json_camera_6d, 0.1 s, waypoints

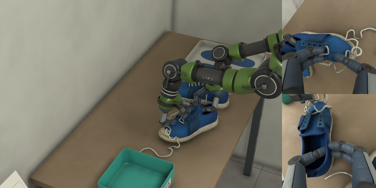R 232 65 1872, -57 80 18, -49 -51 71, 1, tips 0 -10 129, 12 7 130, -12 10 130. L 143 98 1775, 35 63 69, -79 60 -15, 22, tips 0 20 129, 12 -19 131, -12 -18 131. Base. Camera 1213, -1 -81 -59
{"right": {"position": [0.232, 0.065, 1.872], "rotation": [-0.659, -0.318, -0.681, -0.489, -0.507, 0.710], "gripper": 0.001, "thumb": [0.000, -0.010, 0.129], "index": [0.012, 0.007, 0.130], "middle": [-0.012, 0.010, 0.130]}, "left": {"position": [0.143, 0.098, 1.775], "rotation": [0.512, 0.493, -0.704, -0.785, 0.601, -0.150], "gripper": 0.022, "thumb": [0.000, 0.020, 0.129], "index": [0.012, -0.019, 0.131], "middle": [-0.012, -0.018, 0.131]}, "base": [0.000, 0.000, 0.000]}

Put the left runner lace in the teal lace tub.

{"right": {"position": [0.236, 0.072, 1.877], "rotation": [-0.653, -0.325, -0.685, -0.488, -0.512, 0.707], "gripper": 0.000, "thumb": [0.000, 0.007, 0.117], "index": [0.012, -0.004, 0.123], "middle": [-0.012, -0.003, 0.122]}, "left": {"position": [0.152, 0.111, 1.790], "rotation": [0.512, 0.494, -0.703, -0.786, 0.599, -0.152], "gripper": 0.013, "thumb": [0.000, 0.016, 0.128], "index": [0.012, -0.016, 0.131], "middle": [-0.012, -0.015, 0.131]}, "base": [0.000, 0.000, 0.000]}
